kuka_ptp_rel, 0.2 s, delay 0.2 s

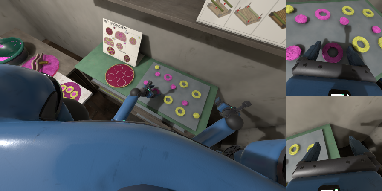R joints 40 -11 130 13 -67 166, 442 -460 160, 73 -34 -59, -43 -91 0, 94. L joints -15 -11 109 31 -52 141, 484 10 46, 57 -58 -59, -71 -70 0, 85. Torso joints 668. Camera 88 15 772, 41 11 -91, 25 -97 0

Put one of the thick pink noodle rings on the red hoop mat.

L: PTP_REL {A1 0.07, A2 -0.03, A3 -0.25, A4 0.17, A5 0.19, A6 -0.26}
